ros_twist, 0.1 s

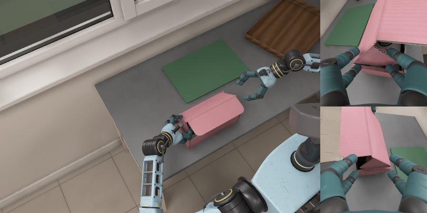R 410 -158 979, 31 72 -63, 95 -24 19, 57, tips 19 -37 131, 19 37 131, -19 37 131, -19 -38 131. L 461 120 905, 26 -80 -54, -95 -11 -29, 49, tips 18 32 131, 19 -33 131, -19 -33 131, -19 33 131. Base. Camera 4 474 2031, 45 -25 -86, -58 -82 -6

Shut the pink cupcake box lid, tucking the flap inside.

right_twist: {linear: {x: 0.005, y: 0.224, z: 0.052}, angular: {x: -0.11, y: 0.24, z: 0.16}}
right_gripper: {position: 0.058}
right_thumb: {thumb_x: 0.000, thumb_y: 0.000, thumb_z: 0.000}
right_index: {index_x: 0.000, index_y: 0.000, index_z: 0.000}
right_middle: {middle_x: 0.000, middle_y: 0.000, middle_z: 0.000}
right_ring: {ring_x: 0.000, ring_y: 0.000, ring_z: 0.000}
left_twist: {linear: {x: 0.000, y: 0.000, z: 0.000}, angular: {x: 0.00, y: 0.00, z: 0.00}}
left_gripper: {position: 0.049}
left_thumb: {thumb_x: 0.000, thumb_y: 0.000, thumb_z: 0.000}
left_index: {index_x: 0.000, index_y: 0.000, index_z: 0.000}
left_middle: {middle_x: 0.000, middle_y: 0.000, middle_z: 0.000}
left_ring: {ring_x: 0.000, ring_y: 0.000, ring_z: 0.000}
cmd_vel: {linear: {x: 0.000, y: 0.000}, angular: {z: 0.00}}
